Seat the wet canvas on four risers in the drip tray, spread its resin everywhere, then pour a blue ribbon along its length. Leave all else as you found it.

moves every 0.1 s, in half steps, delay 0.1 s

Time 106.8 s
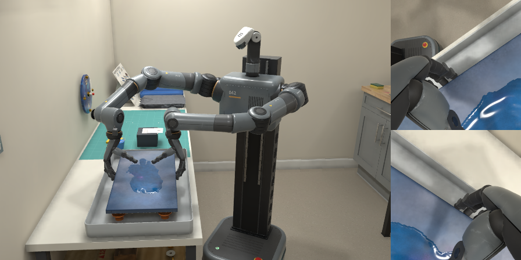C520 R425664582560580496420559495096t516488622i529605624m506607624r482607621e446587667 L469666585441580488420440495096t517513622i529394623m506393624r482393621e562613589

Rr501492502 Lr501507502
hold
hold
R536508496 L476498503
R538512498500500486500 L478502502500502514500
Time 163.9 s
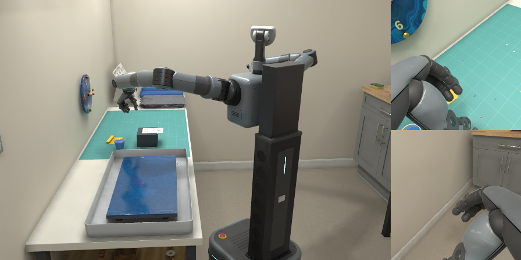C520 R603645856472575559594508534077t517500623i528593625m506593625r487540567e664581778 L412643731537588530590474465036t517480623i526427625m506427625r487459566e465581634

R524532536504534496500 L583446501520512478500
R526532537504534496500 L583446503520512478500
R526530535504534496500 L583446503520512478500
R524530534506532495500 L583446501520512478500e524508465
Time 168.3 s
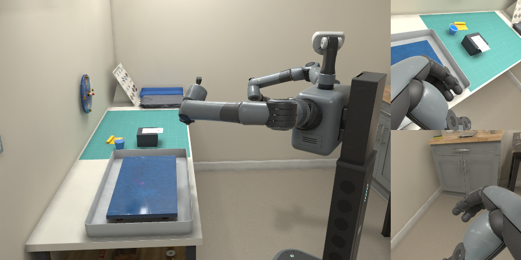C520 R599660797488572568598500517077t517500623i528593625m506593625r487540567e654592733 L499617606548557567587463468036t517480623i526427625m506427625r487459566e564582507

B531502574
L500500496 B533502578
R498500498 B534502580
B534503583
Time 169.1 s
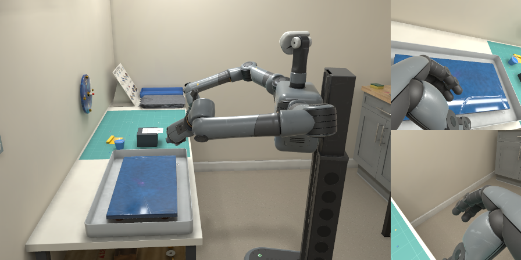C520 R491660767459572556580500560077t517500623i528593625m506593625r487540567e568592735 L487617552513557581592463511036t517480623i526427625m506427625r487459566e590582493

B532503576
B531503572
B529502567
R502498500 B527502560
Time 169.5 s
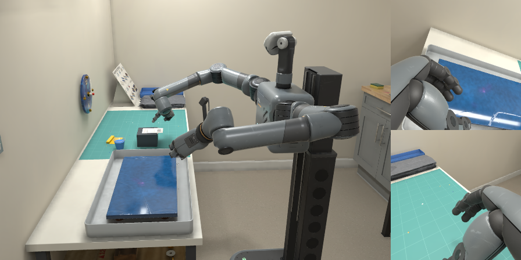C520 R443660734447572545564500577077t517500623i528593625m506593625r487540567e526592720 L491617524493557582587463533036t517480623i526427625m506427625r487459566e605582491

L500500502 B524502554
B521502549
R502498502 B517502541
L502498502500502500500 B514501533
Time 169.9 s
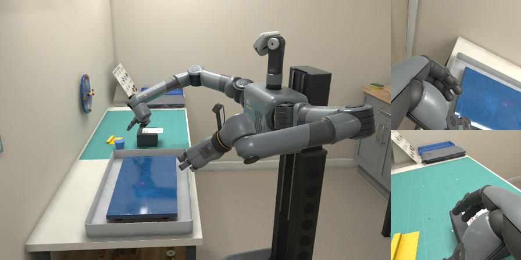C520 R414660703440572535550499587077t517500623i528593625m506593625r487540567e499592704 L497617504479557579580463548036t517480623i526427625m506427625r487459566e616582492

B511501525
R502500504 B508501517
R503500506 L498498502 B504501509
R502500504
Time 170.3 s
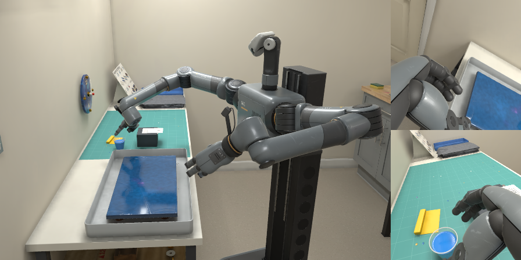C520 R403660687437572530543500591077t517500623i528593625m506593625r487540567e487592695 L501617495473557578576463553036t517480623i526427625m506427625r487459566e620582492

hold
hold
hold
hold
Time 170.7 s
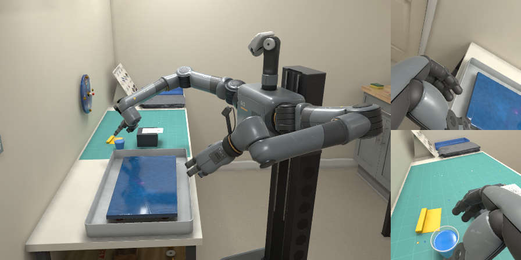C520 R403660687437572530542500591077t517500623i528593625m506593625r487540567e487592695 L501617495473557578576463553036t517480623i526427625m506427625r487459566e620582492

hold
hold
hold
hold
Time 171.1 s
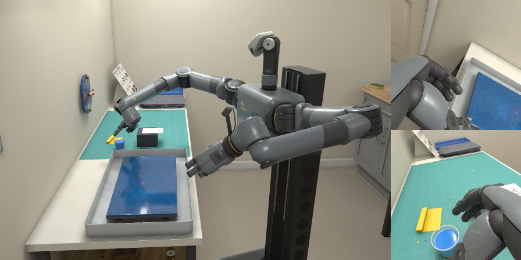C520 R403660687437572529542500591077t517500623i528593625m506593625r487540567e486592695 L502617495473557578576463553036t517480623i526427625m506427625r487459566e620582492

R501514510t500502500m500499500 B500500500
R500530522500502500500t500504501i500499500
R500550538500504500500t500509501i500497500m500496500r500500499
R497562545500506500500t500502500i500499500m500499500r500500501
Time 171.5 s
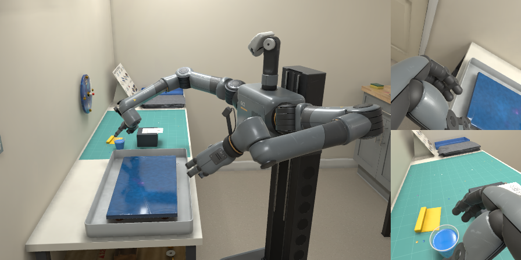C520 R403663689437572530543499590075t517502623i528593625m506593625r487540567e486593695 L502617495473557578576463553036t517480623i526427625m506427625r487459566e620582492

R490564539t500506500i500498500m500497500r500500499
R483554528t500496500m500501500r500500501
R480540520i500499500
R481530512m500501500
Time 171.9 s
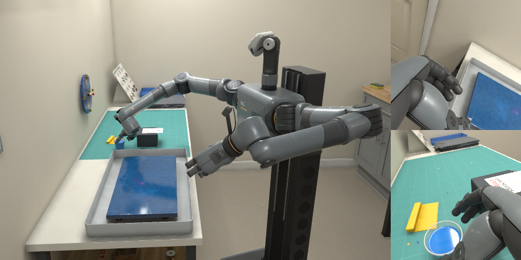C520 R401676697438572532545499589067t517507624i528591625m506590625r487540566e485599693 L502617495473557578576463554036t517480623i526427625m506427625r487459566e620582492

R487520507
R492510505
R498504500
R500500500
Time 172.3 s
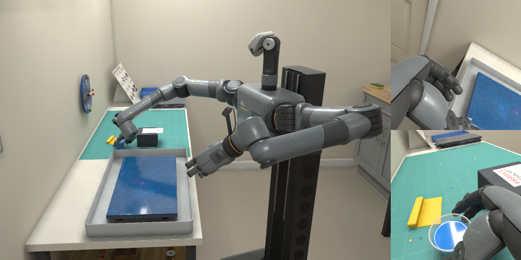C520 R397681699438572532545499589072t517503624i528590625m506591625r487540567e483603691 L502617495473557578576463553036t517480623i526427625m506427625r487459566e620582492

hold
hold
R500500500
Ri500498500m500497500
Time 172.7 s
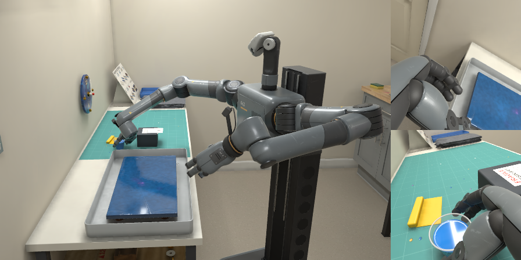C520 R397681699438572532545500589072t517503624i528590625m506591625r487540567e483603691 L502617495473557578576463553036t517480623i526427625m506427625r487459566e620582492

Rt500502500i500496500m500495500
Ri500495500m500495500
Ri500495500m500495500
Rt500502500i500495500m500495500
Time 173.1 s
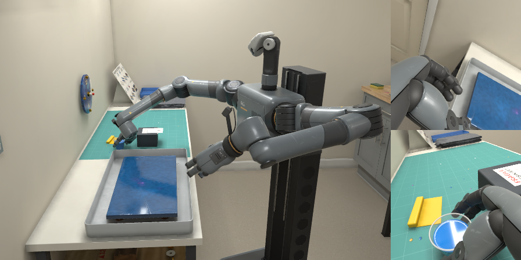C520 R397681699438572532545500589067t517504624i527587625m506587625r487540567e483603691 L502617495473557578576463553036t517480623i526427625m506427625r487459566e620582492

Ri500495500m500495500
Rt500502500i500495500m500495500
Rt500502500i500495500m500495500
Rt500503500i500495500m500495500
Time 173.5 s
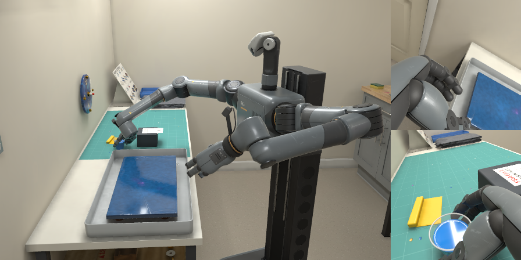C520 R397681699438572532545500589060t517505624i527582625m506582625r487540567e483603691 L502617495473557578576463553036t517480623i526427625m506427625r487459566e620582492

Ri500495500m500495500
Rt500503500i500495500m500495500
Rt500503500i500499500m500495500
Rt500498500m500495500
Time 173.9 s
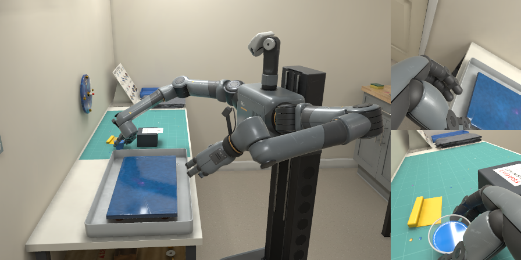C520 R397681699438572532545500589052t517508624i526577625m506576625r487540567e483603691 L502617495473557578576463553036t517480623i526427625m506427625r487459566e620582492

Rm500498500
Rt500503499i500497499m500499499r500500499
Rt500509499i500496499m500499499r500500497
Rt500507500m500498499
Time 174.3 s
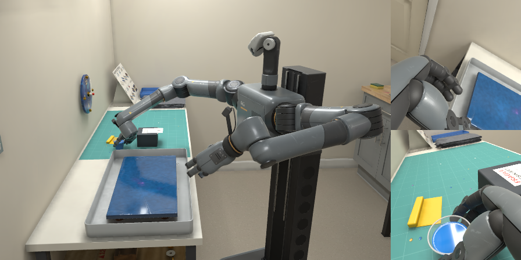C520 R397681699438572532545500589051t517506624i526576625m506572625r487540567e483603691 L502617495473557578576463553036t517480623i526427625m506427625r487459566e620582492

Rt501507500i500495500m500495499r500500497
Rr500500497
Rr500500497
Rr500500497
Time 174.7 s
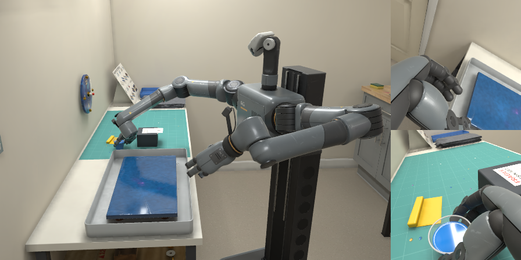C520 R397681699438572532545500589048t517508624i526574625m506572624r487540563e483603691 L502617495473557578576463553036t517480623i526427625m506427625r487459566e620582492

R500496500
R500490500t500508500r500501497
R500484500
R500478500
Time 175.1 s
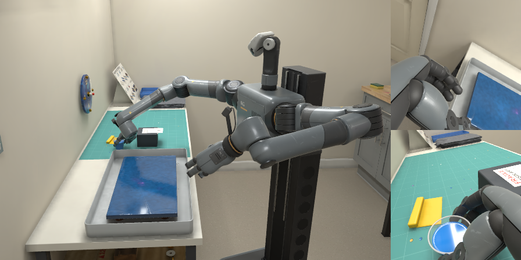C520 R397680699438572532545499589048t517508624i526574625m506571624r487541560e483602691 L502617495473557578576463553036t517480623i526427625m506427625r487459566e620582492

R500472500
R500470500
R502480500
hold
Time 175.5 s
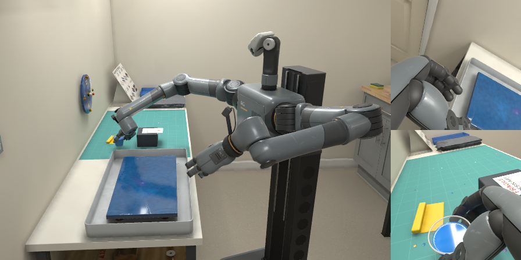C520 R397675699438572531545500589048t516508624i526574625m506571624r487541558e484600692 L502617495473557578576463553036t517480623i526427625m506427625r487459566e620582492

hold
hold
R502492496500498500500
R503482492500496500500
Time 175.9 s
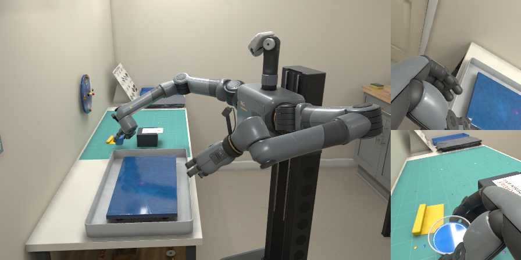C520 R397674699438572532545499589048t516508624i526574625m506571624r487541558e484599693 L502617495473557578576463553036t517480623i526427625m506427625r487459566e620582492

R506466483500490502500
R509454475500484502500
R514444462500478500500t502507500r500501499
R519442452500476500500
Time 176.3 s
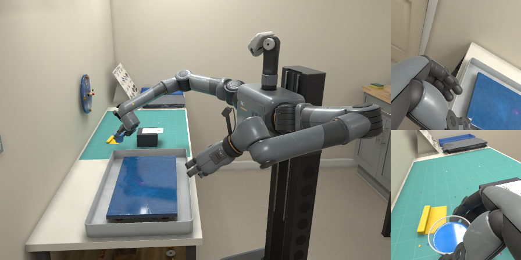C520 R398669696436572528540500592048t516508624i526574625m506571624r487541558e487595696 L501617495473557578576463553036t517480623i526427625m506427625r487459566e620582492

R522450441500474500500
R523462433500472500500
R526478423500472500500
R527490415500472500500
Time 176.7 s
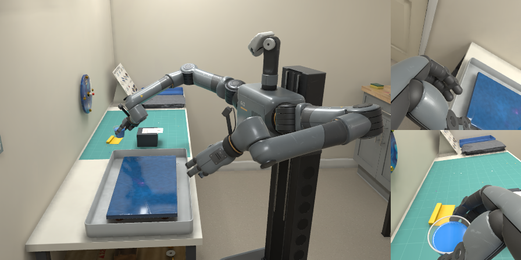C520 R403657682431571514519500598048t517508624i526574625m506571624r487542558e492588701 L502617495473557578576463553036t517480623i526427625m506427625r487459566e620582492

R528498410500472500500
R528500410500472500500e493492489
R530500408500472500500e491492487
R530500408500472500500e488496485
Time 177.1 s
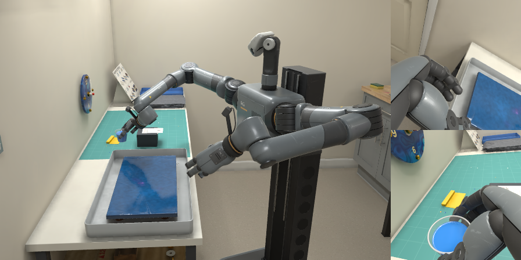C520 R409656665430571501501499600048t517508624i526574625m506571624r487542557e492587700 L502617495473557578576463553036t517480623i526427625m506427625r487459566e620582492

R528500410500470500500e486498481
R528500408500470500500
R530500408500472500500
R530498408500472502500t500508500m500497500
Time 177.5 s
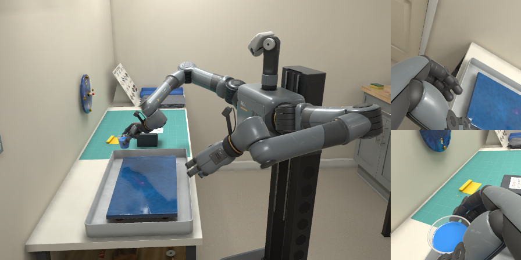C520 R416656642432571484476499597048t517508624i526574625m506571624r487542557e489586696 L502617495473557578576463553036t517480623i526427625m506427625r487459566e620582492

R528498408500470502500
R528498408500470500500
R528500408500470500500
R528500410500472500500
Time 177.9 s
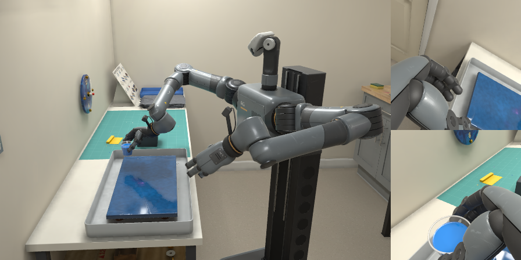C520 R422656625435571472458498591048t517508624i526574625m506571625r487542557e484587690 L502617495473557578576463553036t517480623i526427625m506427625r487459566e620582492

R528500410500472500500e479500458
R528498408500470500500e481498458
R528498408498470500500e483498458
R528500408498472500500e483502456
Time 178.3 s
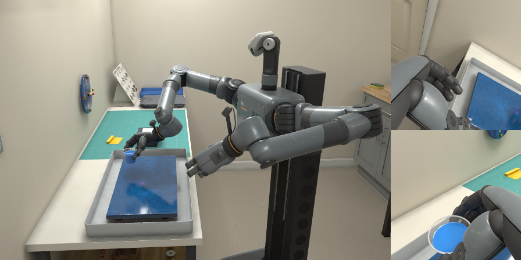C520 R430656602444571457437498578048t517508624i526574625m506571625r487542557e480587681 L502617495473557578576463553036t517480623i526427625m506427625r487459566e620582492

R528500408500472500500e483506456
R528498408500470500500
R528498408500470500500
R528498408500470502500
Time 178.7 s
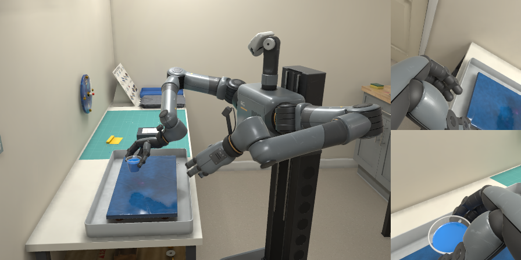C520 R437656581455571446422498563048t517508624i526574625m506571625r487542557e476588671 L502617495473557578576463553036t517480623i526427625m506427625r487459566e620582492

R528498408500470502500
R528500408500472500500
R526500411500472500500
R526498411500472500500
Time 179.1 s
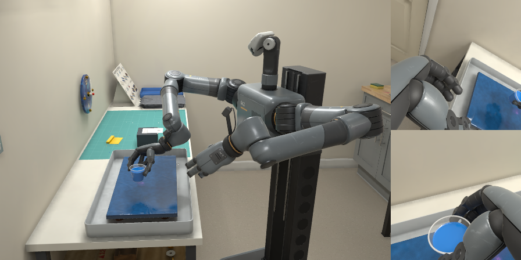C520 R443656561467571438410497544048t517508624i526574625m506571625r487542557e474590660 L502617495473557578576463553036t517480623i526427625m506427625r487459566e620582492

R524500421502474500500
R521504433504478500500
R515510450510484497500
R510514465515488494500
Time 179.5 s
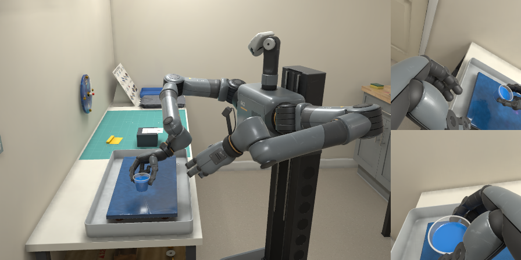C520 R449656543479572434404496526048t517508624i526574625m506571625r487542557e474592650 L502617495473557578576463553036t517480623i526427625m506427625r487459566e620582492

R506518481519494494500
R503520494522498496500
R500518500520500496500
R500516500516500496500
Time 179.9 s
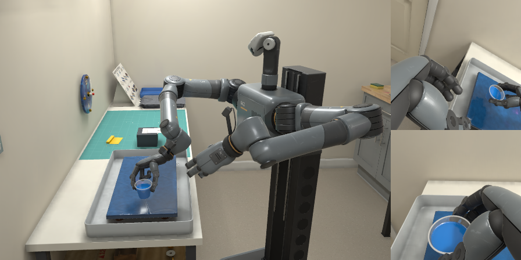C520 R451661538486582444402497520048t517508624i526574625m506571625r487542557e475592642 L502617495473557578576463553036t517480623i526427625m506427625r487459566e620582492

R500510500512500497500t500509500i500495500m500496499
R500506502508500497500
R500502502504500500500
Ri500494499m500495499
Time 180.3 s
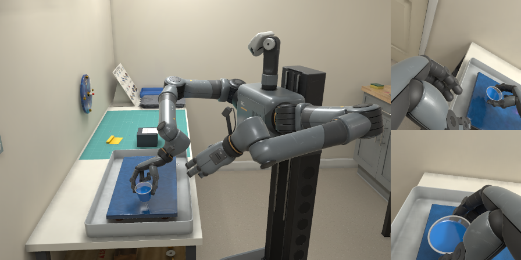C520 R451663538488587452402497520048t516508624i526574625m506571625r487542557e475592639 L502617495473557578576463553036t517480623i526427625m506427625r487459566e620582492

hold
hold
R504500500516500496500
R506500499531498493500
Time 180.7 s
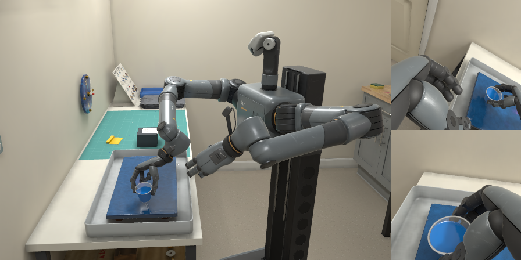C520 R451664538487587453402497520047t516508624i526573625m506571625r487542557e475592639 L502617495473557578576463553036t517480623i526427625m506427625r487459566e620582492

R504498498535498490500
R500500498535500490500
R498500502535500492500
R499500510535500492500
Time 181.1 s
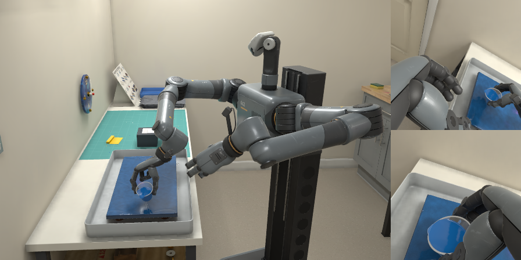C520 R452664539493597475402498519047t516508624i526573625m506571625r487542557e478591631 L502617495473557578576463553036t517480623i526427625m506427625r487459566e620582492

R500500518529500493500
R499500524522500496500
R498500532514500498500
R496500539508500499500
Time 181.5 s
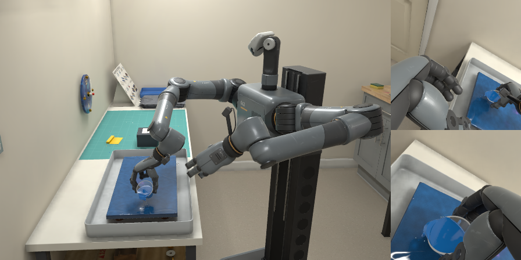C520 R452665543498600497402498518047t516508624i526573625m506571625r487542557e480591625 L502617495473557578576463553036t517480623i526427625m506427625r487459566e620582492

R496500541506500497500
R498500540506500497500
R498500540506500499500
R498500540506500499500
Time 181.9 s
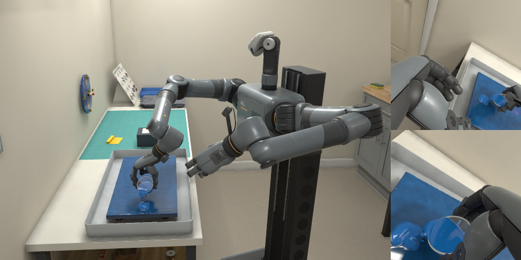C520 R451665552499600503402498518047t516508624i526573625m506571625r487542557e478589631 L502617495473557578576463553036t517480623i526427625m506427625r487459566e620582492

R498500540508500497500
R498500540508500497500
R496498541506500499500
R496498541506500499500
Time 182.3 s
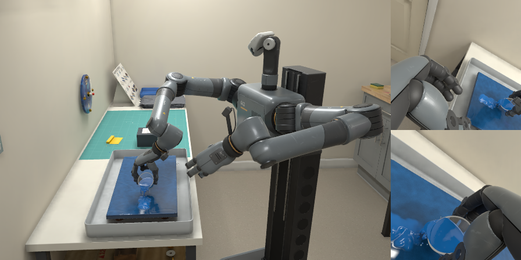C520 R451665561500600508402498518047t516508624i526573625m506571625r487542557e477587637 L502617495473557578576463553036t517480623i526427625m506427625r487459566e620582492

R498498538506500497500
R498498538506500497500
R496498541508502499500
R496498541508500499500
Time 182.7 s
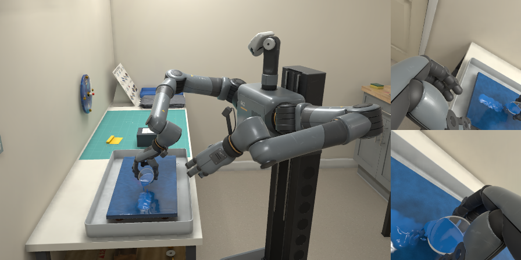C520 R450665569501599512402499518047t516508624i526573625m506571625r487542557e476585643 L502617495473557578576463553036t517480623i526427625m506427625r487459566e620582492

R498498540506500497500
R498496540506500497500
R498496540506500499500
R498498540506500499500
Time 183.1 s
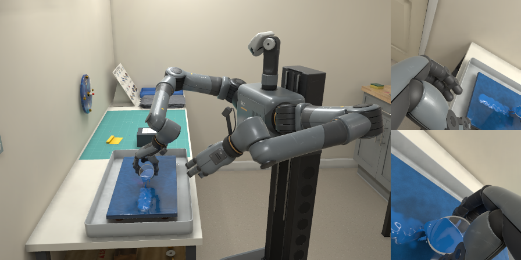C520 R449664579502599517402499518047t516508624i526573625m506571625r487542557e475584649 L502617495473557578576463553036t517480623i526427625m506427625r487459566e620582492

R496498541506500499500
R496498541506500497500
R498498538506500497500
R498498538506500499500
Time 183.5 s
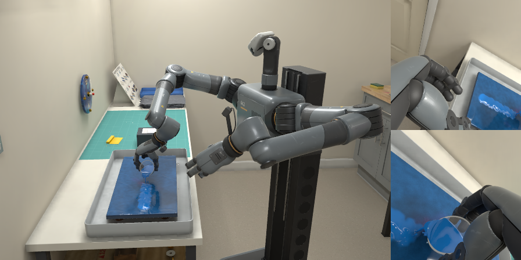C520 R448664587502598521402499518047t516508624i526573625m506571625r487542557e476582655 L502617495473557578576463553036t517480623i526427625m506427625r487459566e620582492

R498498540506500499500
R498498540506502497500
R498498540
R496498541506500499500
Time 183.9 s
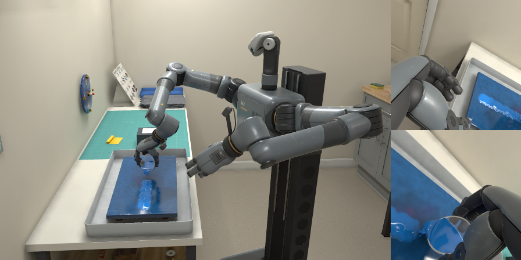C520 R448664596504597525402499518047t516508624i526573625m506571625r487542557e476581661 L502617495473557578576463553036t517480623i526427625m506427625r487459566e620582492

R496498541
R498498540506500499500
R498500540506500497500
R498498540506500497500
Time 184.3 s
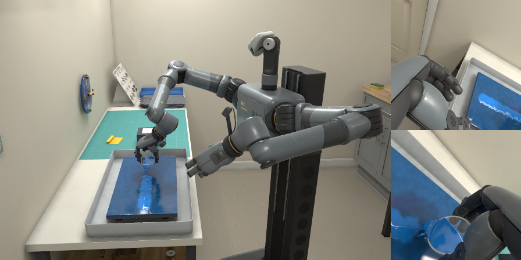C520 R447663605504596528402499518047t516508624i526573625m506571625r487542557e478579668 L502617495473557578576463553036t517480623i526427625m506427625r487459566e620582492

R498498538506500499500
R498498538506500499500
R498498540506500497500
R496498541506500499500
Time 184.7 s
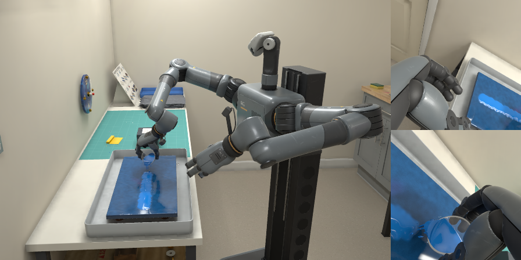C520 R447663613505595532402499518047t516508624i526573625m506571625r487542557e480578674 L502617495473557578576463553036t517480623i526427625m506427625r487459566e620582492

R496498539506500499500
R498498538506500499500e512490521
R498498540506500497500
R498498540508500497500
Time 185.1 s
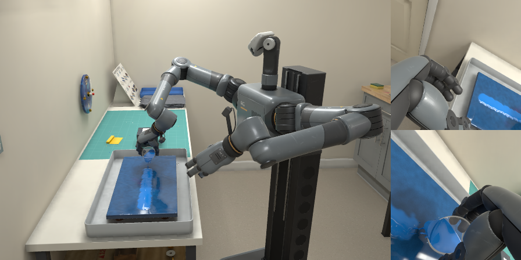C520 R446663623505593536402499518047t516508624i526573625m506571625r487542557e482577679 L502617495473557578576463553036t517480623i526427625m506427625r487459566e620582492

R498500540508502499500
R496500539506500499500
R496498539506500499500
R498498540506500499500
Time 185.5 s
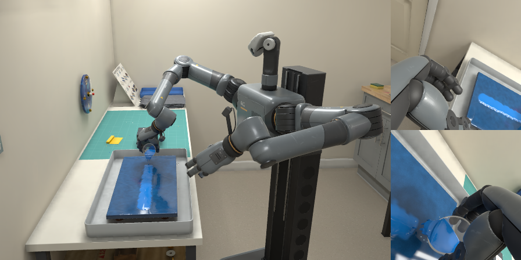C520 R445663631507591541402499518047t516508624i526573625m506571625r487542557e485576685 L502617495473557578576463553036t517480623i526427625m506427625r487459566e620582492

R498498540506500497500
R498498538508500497500
R498498536508500499500
R498500534
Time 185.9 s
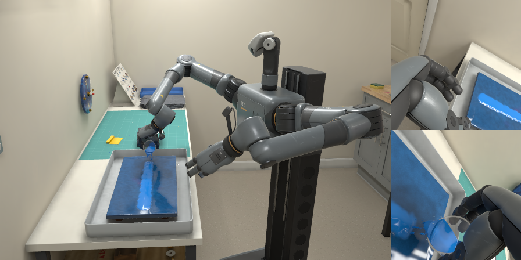C520 R445662639508589544402500518047t516508624i526573625m506571625r487542557e488576690 L502617495473557578576463553036t517480623i526427625m506427625r487459566e620582492

R498502534488500503500
R502504536472500505500
R503506530465500508500
R504508522465500508500
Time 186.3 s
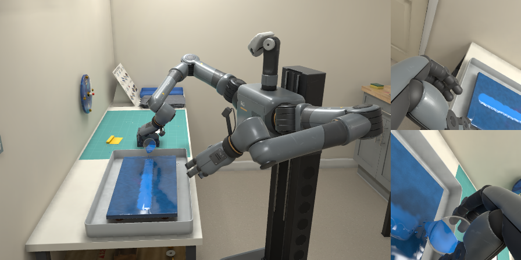C520 R444663647506591541402499517047t516508624i526573625m506571625r487542557e495577699 L501617495473557578576463553036t517480623i526427625m506427625r487459566e620582492

R502510516465500508500
R501508510467500508500
R503506506478500504500
hold
